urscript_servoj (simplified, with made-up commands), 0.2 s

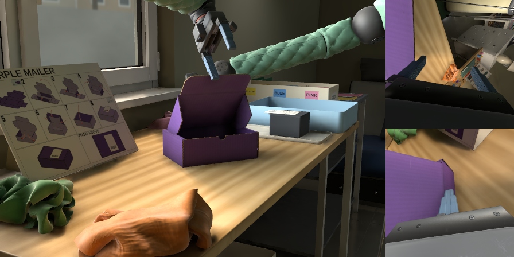R joints 61 5 -94 68 105 -45 -38, 720 321 77, -22 67 -71, 96 1 -29, 0. L joints 56 62 -73 116 102 -113 -38, 512 352 281, -67 7 -74, -74 8 67, 109. Torso joints 857. Base. Camera -462 1002 338, 85 -49 -19, -50 -87 0
right: servoj([1.0662, 0.0808, -1.6322, 1.1817, 1.8322, -0.7837, -0.6704])
right: rq_move(255)
left: servoj([0.9852, 1.0892, -1.2752, 2.0324, 1.7836, -1.9732, -0.6668])
left: rq_move(3)
set_torso([0.857])
set_base([0.000, 0.000, 0.0000])

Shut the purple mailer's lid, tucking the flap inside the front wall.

left: servoj([1.0118, 1.0848, -1.3110, 2.0195, 1.7840, -1.9583, -0.6760])
set_base([0.000, 0.000, 0.0003])
